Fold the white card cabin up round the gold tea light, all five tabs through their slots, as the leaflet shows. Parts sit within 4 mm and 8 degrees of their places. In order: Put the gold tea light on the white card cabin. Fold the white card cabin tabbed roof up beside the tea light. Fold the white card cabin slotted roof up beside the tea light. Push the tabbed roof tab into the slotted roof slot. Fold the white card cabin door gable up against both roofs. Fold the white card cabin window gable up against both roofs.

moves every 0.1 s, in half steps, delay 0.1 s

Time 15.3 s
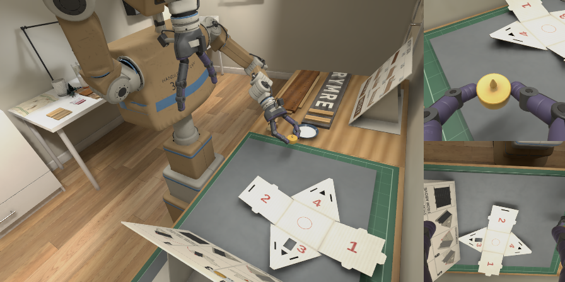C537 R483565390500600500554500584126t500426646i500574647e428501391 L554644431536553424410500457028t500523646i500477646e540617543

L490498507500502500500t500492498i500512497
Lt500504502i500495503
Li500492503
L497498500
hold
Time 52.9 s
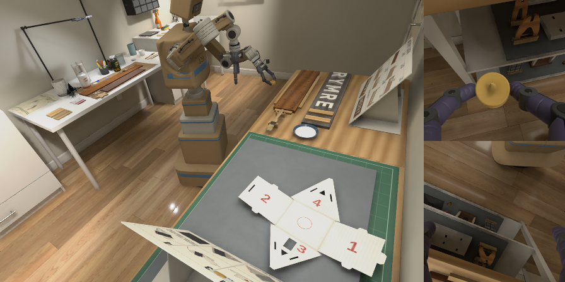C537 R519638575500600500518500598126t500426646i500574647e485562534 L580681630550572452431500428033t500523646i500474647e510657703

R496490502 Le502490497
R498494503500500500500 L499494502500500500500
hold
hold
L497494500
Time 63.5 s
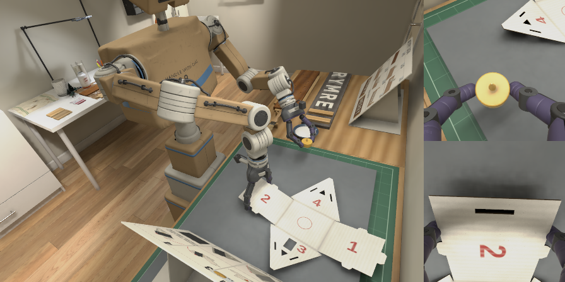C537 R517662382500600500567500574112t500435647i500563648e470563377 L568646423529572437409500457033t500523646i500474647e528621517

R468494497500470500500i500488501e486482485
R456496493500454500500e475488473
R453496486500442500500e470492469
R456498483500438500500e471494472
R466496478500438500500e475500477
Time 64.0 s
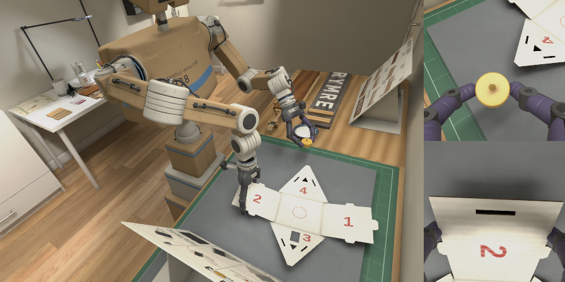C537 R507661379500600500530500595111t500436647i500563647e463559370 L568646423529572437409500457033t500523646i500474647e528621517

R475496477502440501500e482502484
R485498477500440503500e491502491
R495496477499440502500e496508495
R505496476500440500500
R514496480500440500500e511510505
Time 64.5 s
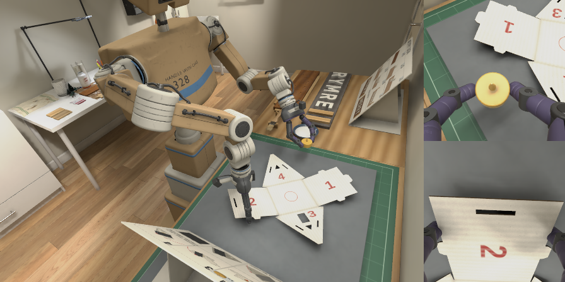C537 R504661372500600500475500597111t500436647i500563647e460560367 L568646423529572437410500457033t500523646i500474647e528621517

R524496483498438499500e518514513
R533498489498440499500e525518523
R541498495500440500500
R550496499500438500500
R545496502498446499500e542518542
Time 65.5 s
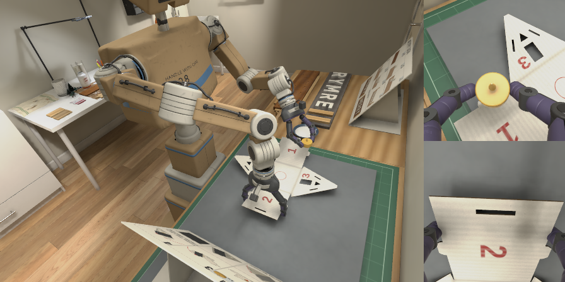C537 R520661369500600500415500553111t500436647i500563647e471565377 L568646423529572437409500457033t500523646i500474647e528621517

hold
hold
R496494502t500506501i500491502
R496488502t500502501i500497501
R496472502t500499500i500501500
R498452503t500497500i500503500
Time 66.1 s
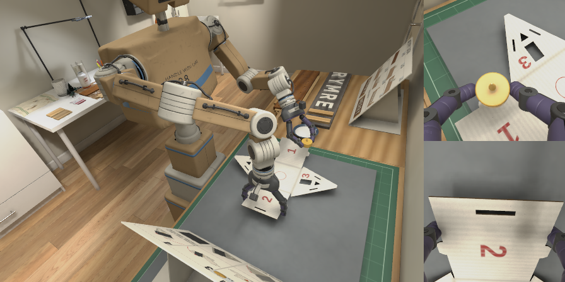C537 R520659369500600500415500553113t500435647i500564647e471564377 L568646423529572437410500457033t500523646i500474647e528621517

R498432503t500494500i500505500
R496426502t500493500i500509499
R496450502t500494500i500507500
Ri500504500
hold
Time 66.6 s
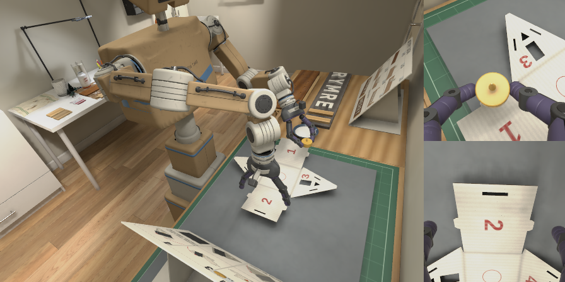C537 R520646369500600500415500553126t500426646i500574647e469555376 L568646423529572437409500457033t500523646i500474647e528621517

hold
hold
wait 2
R495498504
hold
hold
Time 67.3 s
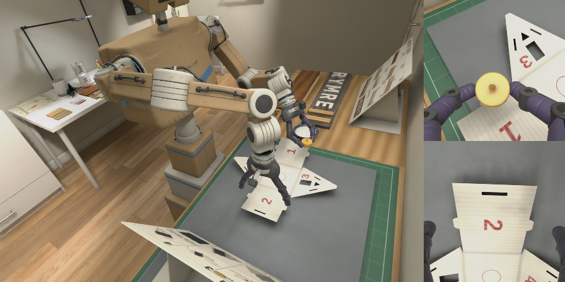C537 R519646369500600500415500553126t500426647i500574647e469555376 L568646423529572437409500457033t500523646i500474647e528621517

hold
R495492507507510497500t500512500i500488500
R492486511512522496500
R487480515520534497500t500510499i500490499
R486476520524542497500t500506499i500491499
R486474520527546497500t500506499i500489499
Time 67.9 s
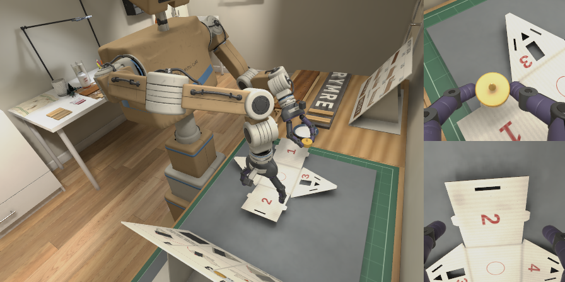C537 R518644372503599510427495568106t500438646i500561647e463555370 L568646423529572437409500457033t500523646i500474647e528621517

R487474518525544496500t500506500i500489500
R488476521527546497500t500506500i500488500
R488480521528546498500t500507500i500487500
R488486521530544499500t500507500i500488500
R489488522530542499500t500508500i500489500
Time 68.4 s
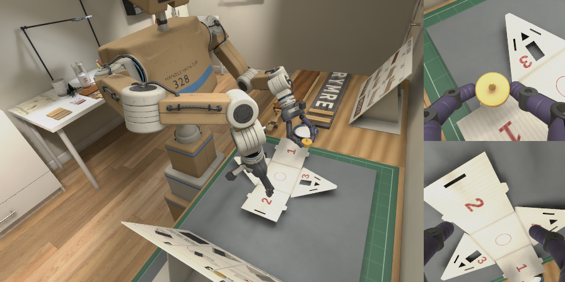C537 R516638377514594530460478589078t500449646i500543646e452559361 L568646423529572437409500457033t500523646i500474647e528621517

R488492524530544499500t500508500i500495500
R489496522530542499500t500508500i500496500
R491500520530542499500t500508500
R493500520530542502500t500501500i500497500
R493502520530542502500t500503500i500491499
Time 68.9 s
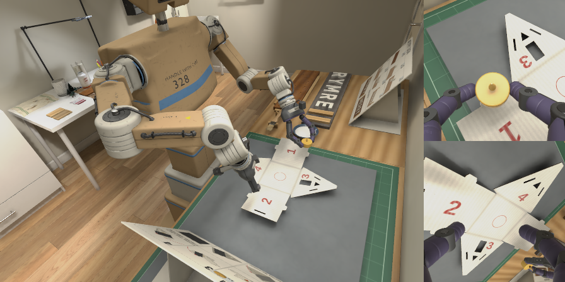C537 R514637382530584546496453588058t500461646i500535647e438569355 L568646423529572437409500458033t500523646i500474647e528621517

R493502520530542502500t500501500i500499500
R493502517532542500500t500506499i500495499
R493500517533542502500t500504500i500504501
R492500514532542503500
R494500513532540503500
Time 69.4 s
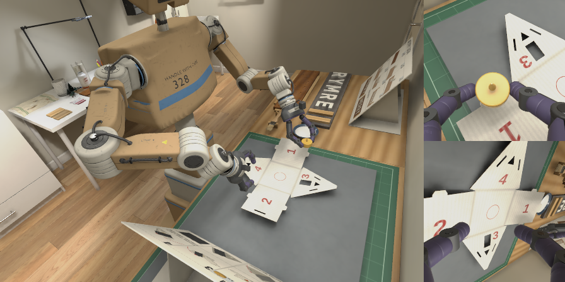C537 R513638386548570553529431566050t500465646i500531647e423578353 L568646423529572437409500458033t500523646i500474647e528621517

R495500514532540503500
R495500514532540503500e457518502
R494498513532540503500
R492498514535540503500
R494498515535538503500
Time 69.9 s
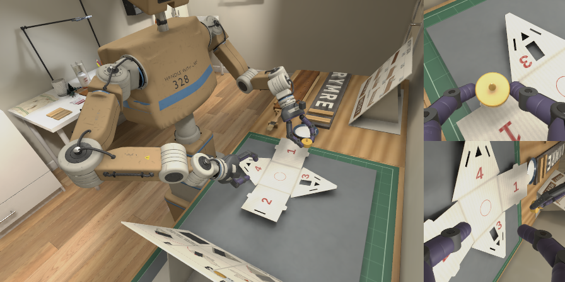C537 R512638389565557550549418528052t500466646i500534647e411584354 L568646423529572437409500457033t500523646i500474647e528621517

R494498515534538504500
R494498515534540504500
R493498517534540504500
R494498518535540503500
R494496518535538503500
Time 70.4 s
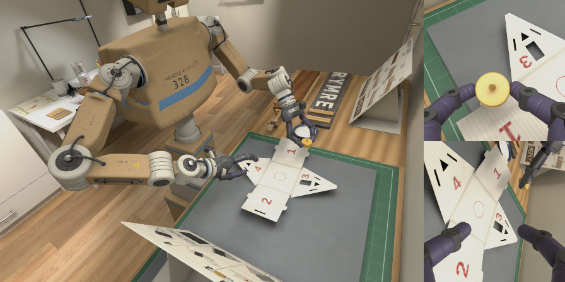C537 R511638392580545540555418482052t500466646i500534647e402588356 L568646423529572437409500457033t500523646i500474647e528621517

R494496518537538504500
R493498517534538504500 L499498502
R493498517534538504500 L490500497
R494498515535538503500 L479500492
R494500513537538504500 L470502486
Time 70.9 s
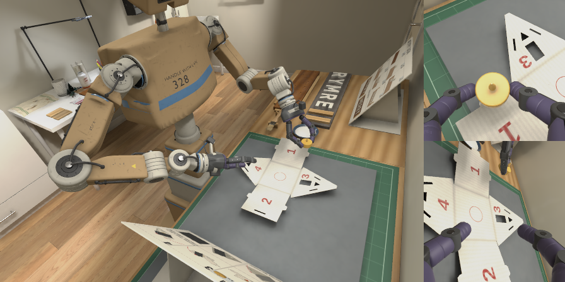C537 R510638396590538523544433440052t500466646i500534647e398594359 L567646422529572437409500457033t500523646i500474647e527622516

R495504511535538505500 L466506483
R493506510534538507500 L461506479
R492508511534536507500 L462506481
R490512510534538507500 L461506479
R490516510536538508500e511540523 L461506479
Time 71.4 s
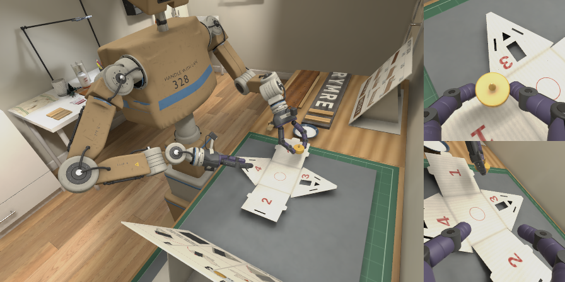C537 R509640397592539504520461410052t500466646i500534647e397603364 L557648417529572437410500457033t500523646i500474647e525622515

R487520511535538510500 L462506481
R486522512535536510500 L462506481498500499500
R486522512532532510500 L462504481
R486520512527526510500 L466504483
R486516512520520509500 L472504488
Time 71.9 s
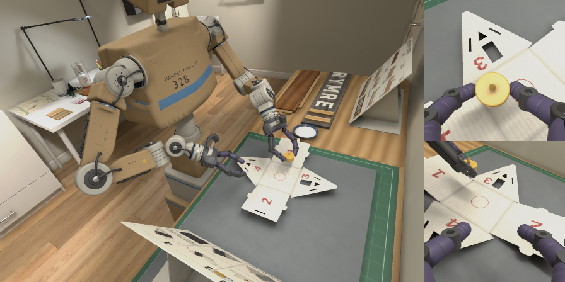C537 R505647399587548489492492401052t500466646i500534647e399613371 L547650411530572437410500457033t500523646i500474647e523622512

R489512512514514508500 L480502491
R494506508508508503500 L488498496
hold
hold
hold
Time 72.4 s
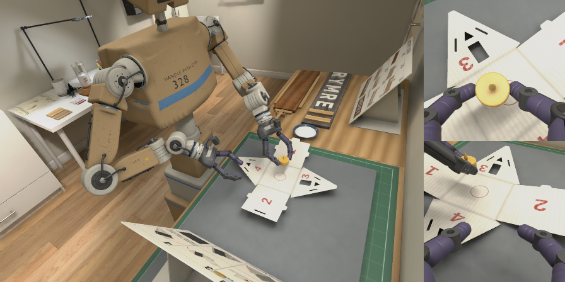C537 R503649400584553486483501401052t500466646i500534647e399616374 L544651409530572437410500457033t500523646i500474647e522622511

hold
hold
R500496503
hold
hold
R500498503
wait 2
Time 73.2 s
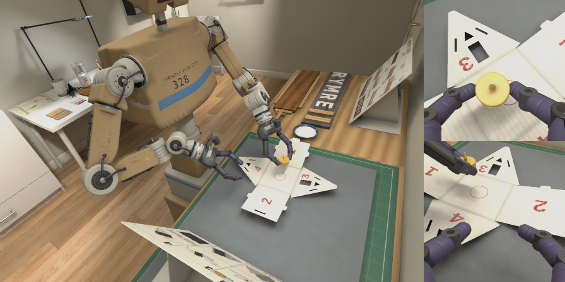C537 R504649400584552486483501401052t500466646i500534647e400616373 L544651409530572437410500457033t500523646i500474647e522622511

R499496504 L493510493
L486522482e505488486
L484528481e504488483
L486532485e499492487
L490532490e497496490
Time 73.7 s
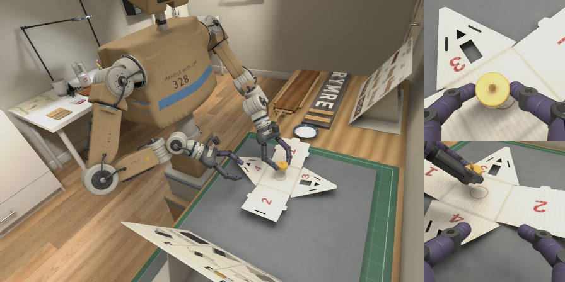C537 R504649400584552486483501401052t500466646i500534647e400616374 L541657405530572437410500457033t500523646i500474647e523620509

L493528495
L496526499
L498520503
L499510504
hold
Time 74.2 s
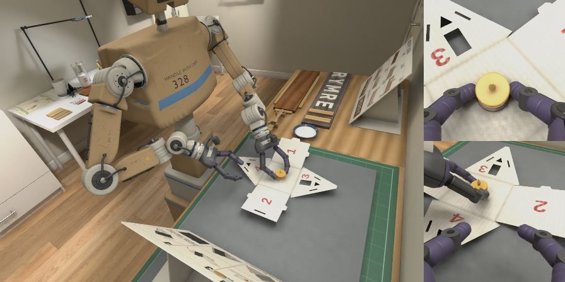C537 R504649400584553486483501401052t500466646i500534647e400616374 L540664403530572437410500457033t500523646i500474647e522620508

hold
Lt500498499i500503499
Lt500501500i500501500
Lt500502500i500498500
Lt500504500i500495500
Lt500508500i500492500
Lt500509500i500492500
Lt500509500i500493500
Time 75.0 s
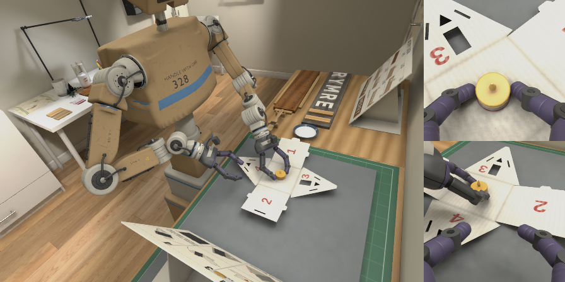C537 R504649400584552486483501401052t500466646i500534647e400616374 L540664403530572437410500457043t500529646i500470646e522620509

Li500494500
Lt500504501i500495501
Lt500499500i500502500
L499490504t500491499i500512498
L498474506t500484497i500522495
